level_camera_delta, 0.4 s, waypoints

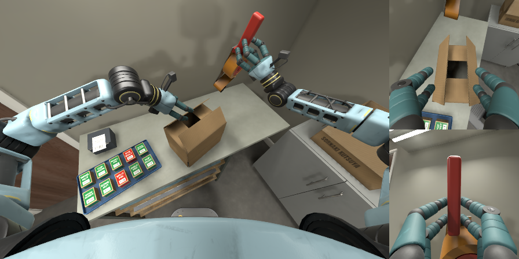R 176 207 507, -61 -48 63, 74 -6 67, 15, tips 18 -16 130, 19 15 131, -19 15 130, -19 -16 130. L -56 363 355, 47 77 44, 69 0 -73, 75, tips 19 46 131, 19 -45 131, -19 -45 132, -19 46 131. Base. Head 0 55. Camera 715, 0 82 57, 100 0 0

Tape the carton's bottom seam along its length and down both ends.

R501499500501500500486t500529484i500455464m500457466r500544466 L501500500500500500501t500500500i500500500m500500500r500500500 B500500500
